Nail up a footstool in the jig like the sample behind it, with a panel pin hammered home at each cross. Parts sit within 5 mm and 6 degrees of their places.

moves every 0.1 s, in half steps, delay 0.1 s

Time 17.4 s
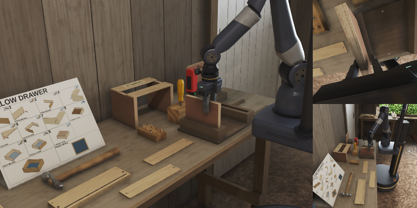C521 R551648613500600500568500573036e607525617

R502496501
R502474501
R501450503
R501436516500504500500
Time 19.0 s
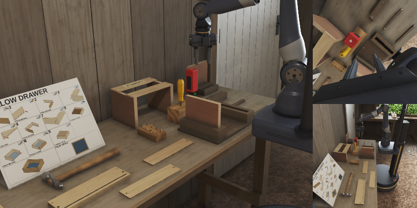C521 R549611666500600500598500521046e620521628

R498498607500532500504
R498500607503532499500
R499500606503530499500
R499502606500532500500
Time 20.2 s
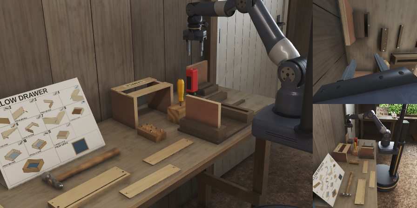C521 R546620735500600499587500451057e599545668

R499536595502530501503
R500530580503526499500
R499522559502518501500
R500510533502510501500
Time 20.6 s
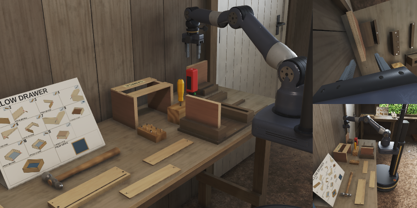C521 R546628754500600499575499434060e594564683

hold
hold
hold
hold
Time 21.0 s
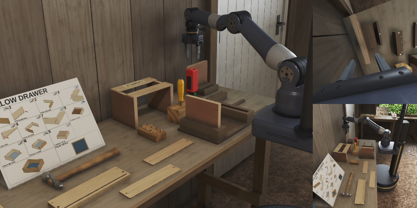C521 R546629757500600500573500432060e594570687

hold
hold
hold
R502498496
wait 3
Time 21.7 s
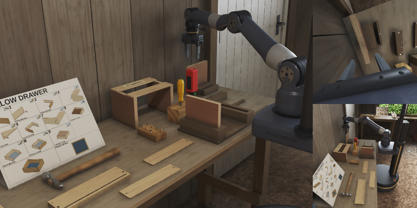C521 R546629756500600500573500432060e594569686

R506518501500500500492
R509540504500500500484
R508550506
R507548503500500500488
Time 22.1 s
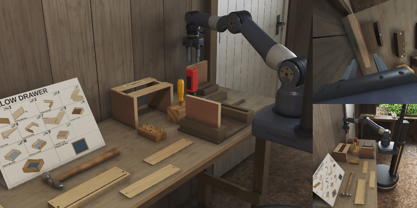C521 R547635757500600500573500432047e594570687

R506546501
R504542500500500500495
R503540499
R501534498
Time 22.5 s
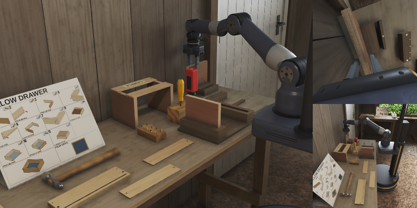C521 R547645758500600500573499432034e594572688

R501520498
hold
hold
R503498499500500500466
hold
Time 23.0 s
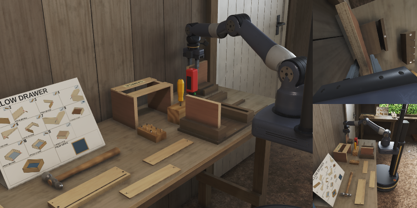C521 R547649758500600500573500432034e593573689

hold
R501498498
hold
hold
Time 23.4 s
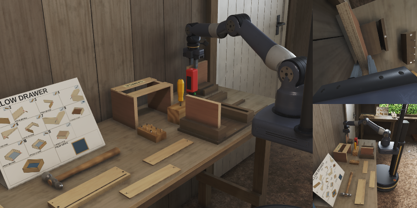C521 R547649758500600500573500432018e593573689

hold
hold
R502476496
R503454495
R506438487500496500500
